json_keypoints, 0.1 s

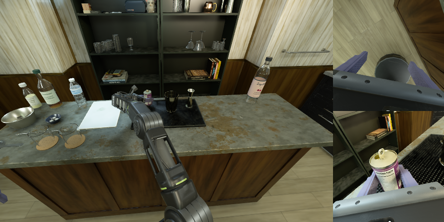R 667 -619 56, 7 -91 -41, -100 -8 0, 52. L 549 198 84, 0 0 -100, 0 -100 0, 110. Camera 30 -67 578, 51 -61 -61, -76 -65 0
{"right": {"points": [657.9, -510.1, 105.2, 702.6, -616.5, 56.3, 630.8, -622.4, 56.6]}, "left": {"points": [549.6, 197.7, 204.3, 549.5, 132.8, 84.2, 549.5, 262.8, 84.4]}}

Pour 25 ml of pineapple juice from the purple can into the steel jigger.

{"right": {"points": [658.3, -510.1, 104.8, 698.5, -616.8, 55.9, 635.8, -622.0, 56.1]}, "left": {"points": [549.6, 197.6, 204.3, 549.6, 132.7, 84.2, 549.5, 262.7, 84.3]}}
